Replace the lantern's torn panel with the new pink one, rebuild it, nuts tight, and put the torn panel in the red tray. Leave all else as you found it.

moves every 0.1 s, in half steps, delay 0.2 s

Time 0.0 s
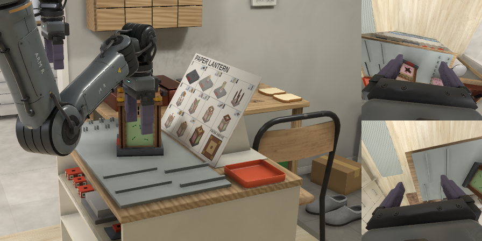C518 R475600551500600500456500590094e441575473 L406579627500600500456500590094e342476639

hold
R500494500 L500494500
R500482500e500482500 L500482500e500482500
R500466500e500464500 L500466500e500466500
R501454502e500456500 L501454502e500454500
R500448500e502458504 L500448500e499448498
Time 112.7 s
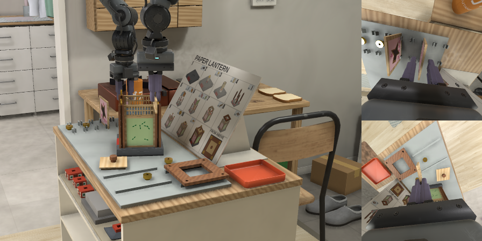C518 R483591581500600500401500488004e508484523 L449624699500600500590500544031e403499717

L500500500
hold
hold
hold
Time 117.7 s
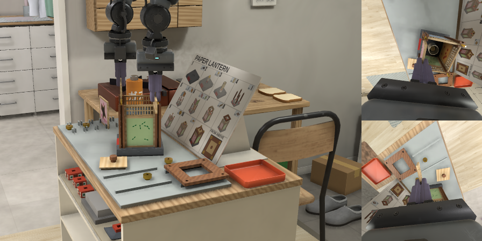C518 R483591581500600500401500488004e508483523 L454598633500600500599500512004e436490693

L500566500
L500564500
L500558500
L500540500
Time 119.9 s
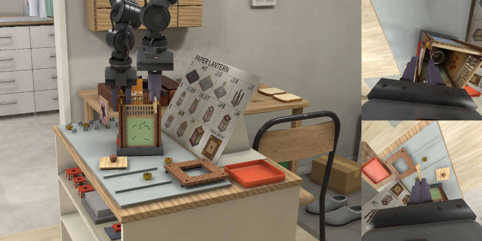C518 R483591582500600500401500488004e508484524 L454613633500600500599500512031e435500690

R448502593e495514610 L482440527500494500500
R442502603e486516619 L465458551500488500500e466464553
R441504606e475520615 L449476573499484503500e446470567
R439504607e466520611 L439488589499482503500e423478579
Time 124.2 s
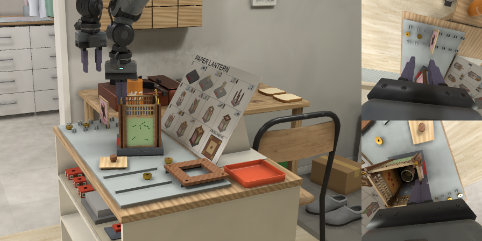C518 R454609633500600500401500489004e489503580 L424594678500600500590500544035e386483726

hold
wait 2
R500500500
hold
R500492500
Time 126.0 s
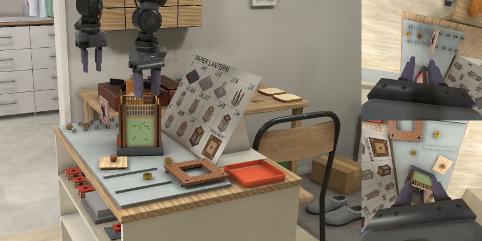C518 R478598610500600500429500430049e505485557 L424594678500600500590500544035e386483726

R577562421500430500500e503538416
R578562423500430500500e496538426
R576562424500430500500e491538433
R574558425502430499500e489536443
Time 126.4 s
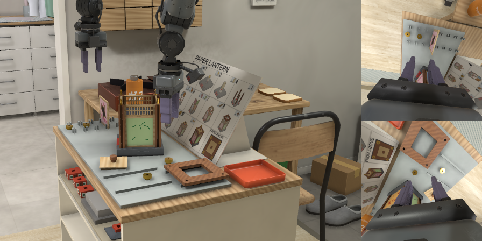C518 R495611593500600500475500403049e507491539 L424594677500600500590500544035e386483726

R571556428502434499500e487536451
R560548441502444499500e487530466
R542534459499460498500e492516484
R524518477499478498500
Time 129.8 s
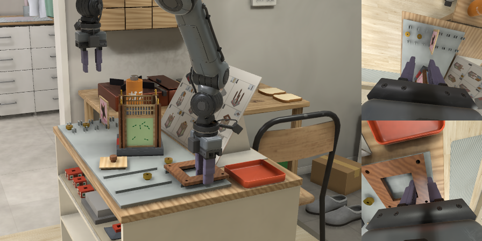C518 R518644570500600500544500410031e499514530 L424594677500600500590500544035e386483726

R496456506500502500500
R489434514500504500500
R477412525501508502500
R466398535501510502500
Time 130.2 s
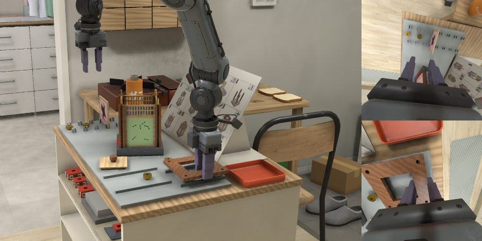C518 R517639571500600500543500410031e500511527 L424594677500600500590500544035e386483726

R461390542500512500500
R457388548500514500500
R451400554499514503500e513458513
R444418562499514503500e513468538
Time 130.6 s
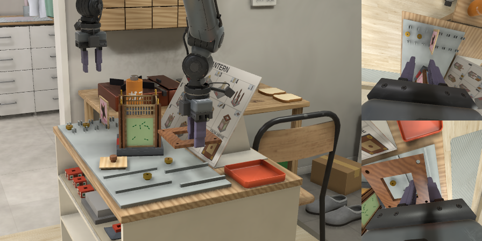C518 R510617578501600500537500407031e504500521 L424594677500600500590500544035e386483726

R430448575498514501500
R420474585500514500500
R412492593500514500500
R413498595500514500500
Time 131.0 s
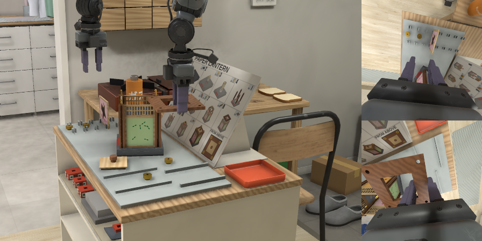C518 R498599591500600500526500404031e507493528 L424594677500600500590500544035e386483726

R413500595501512502500
R420498585501510502500e474518596
R440498564500508500500
R463500541500506500500
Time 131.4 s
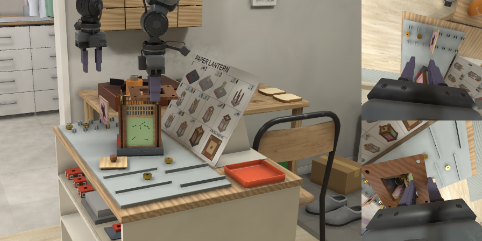C518 R477598614500600500515500401031e502500555 L424594678500600500590500544035e386483726

R482500518
hold
R500500500502500499500
hold
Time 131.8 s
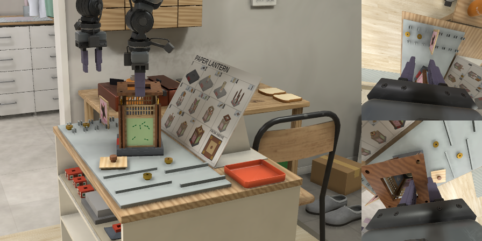C518 R469598622500600500512500401031e499501561 L424594678500600500590500544035e386483726

R500500500
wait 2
R500506500
R500514500
R500518500
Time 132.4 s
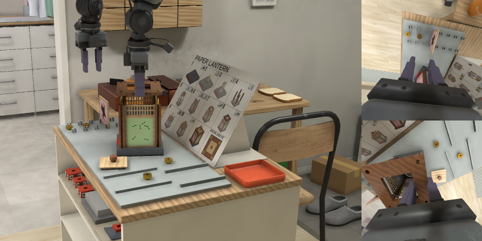C518 R469598622500600500512500401031e499502561 L424594677500600500590500544035e386483726

R500518500
R501514502
R501508502
R500504500
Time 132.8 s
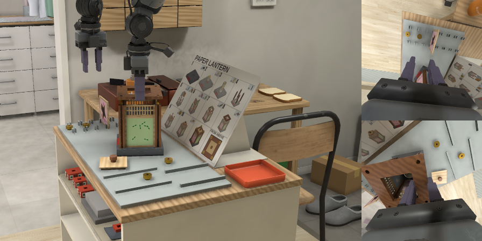C518 R469602622500600500512500401031e499503561 L424594677500600500590500544035e386483726

hold
hold
hold
R500506500
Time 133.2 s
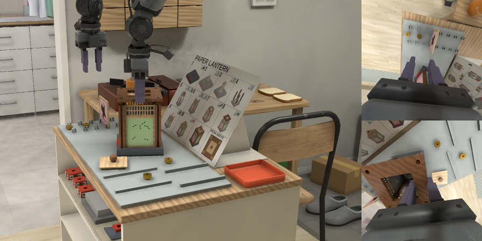C518 R470603622500600500512500401031e498504561 L424594677500600500590500544035e386483726

R500514500
R500516500
R500512500
hold
hold
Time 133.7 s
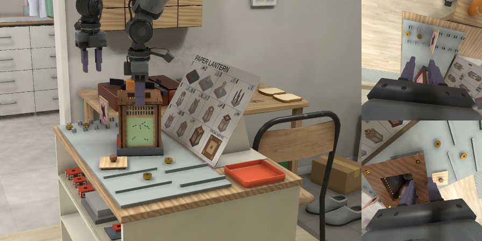C518 R469606622500600500512500401031e498505562 L424594677500600500590500544035e386483726

R500502500500500500518
hold
hold
hold
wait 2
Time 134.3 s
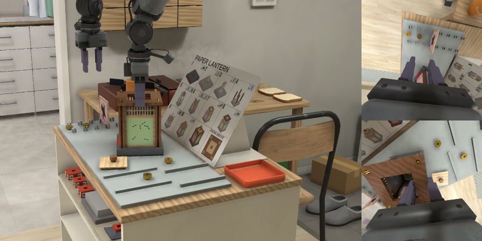C518 R469606622500600500512500401040e497506562 L424594678500600500590500544035e386483726

R500498500 L498502501
R500488500 L491516500
R501476497500500500486 L482536500
R504462485500498500500 L468562498e480542496
R506454468500494500500 L456586497e467564492
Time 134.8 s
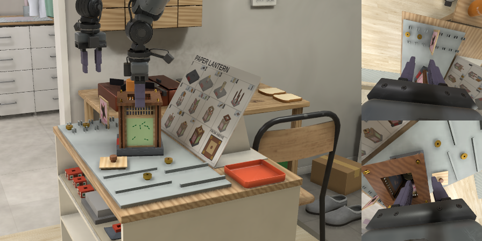C518 R469605622500600500512500401049e498504561 L423596678500600500590500544035e385485726

R510466444500490500500 L446600496
R515490423498486501500 L445604498e471560488
R516524416498482501500 L445604498e470558486
R514554421500480500500 L450596498
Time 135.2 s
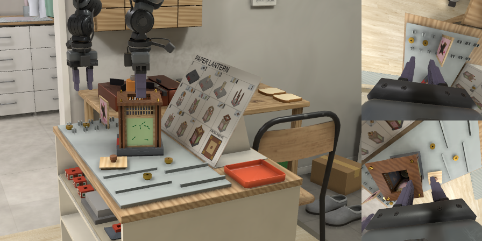C518 R471597615500600501516501401036e502500554 L415613677500600500590500544035e380495725

R511576428500480500500 L462570499
R513584428500482500500e494526447 L476544501
R514586430500482500500 L489520501
R512586431500480500500 L497506499
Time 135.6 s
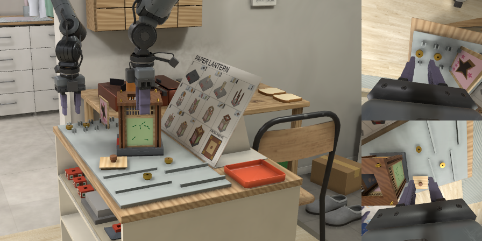C518 R474607597500600500530500405035e503503539 L404633677500600500590500544035e377507722

R512584434500482500500
R512576440502484499500
R511556454502488499500
R507536470500492500500
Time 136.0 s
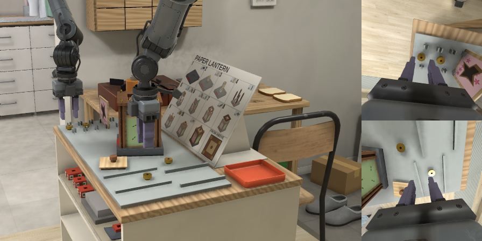C518 R477626582500600499543499410035e501509530 L403635677500600500590500544035e376508721

R503518487
hold
R500500500
hold
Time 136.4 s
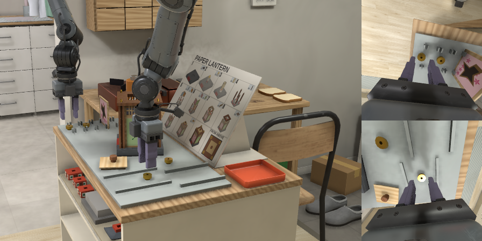C518 R478635575500600500549500413035e499512526 L403635677500600500590500544035e376508721

hold
R500508500 L500508500
R500516500 L499516498
R500526500 L497526499
R498530501 L497530499
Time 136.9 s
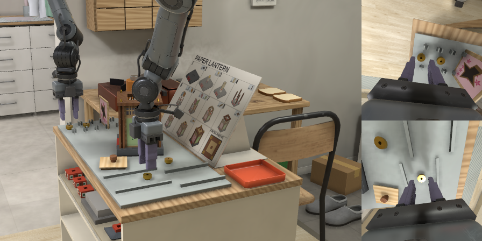C518 R478637575500600500549500413035e499513526 L403637677500600500590500544035e377509720

R500530500 L500530500
R502526499 L500528500
R500520500 L500520500
R498512501 L500512500
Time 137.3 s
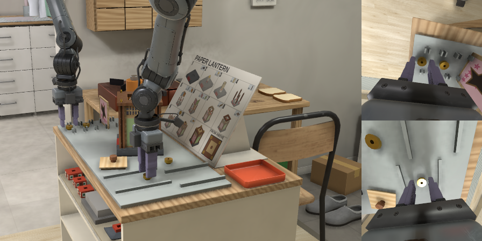C518 R478644575500600500549500413035e497517528 L403644677500600500590500544035e379513718

R500506500
L500502500
hold
R500500500500498500465 L500500500500500500465
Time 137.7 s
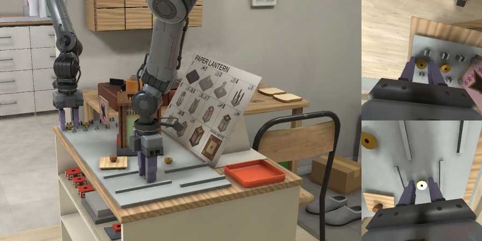C518 R478645575500600500549500413035e496518529 L402645677500600500590500544035e379514718

R500500500
hold
hold
hold
hold
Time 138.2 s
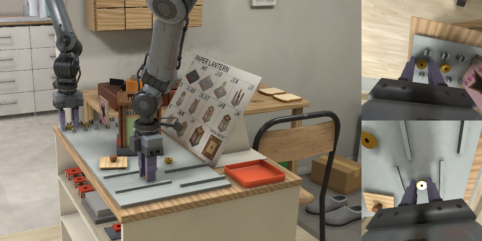C518 R478645575500600500550500413023e496518529 L403645677500600500590500544035e379514718

hold
hold
R500492500 L500490500
R499480503500496500500 L504480498500498500500
R496464509500480500500e510482493 L520462499500490500500
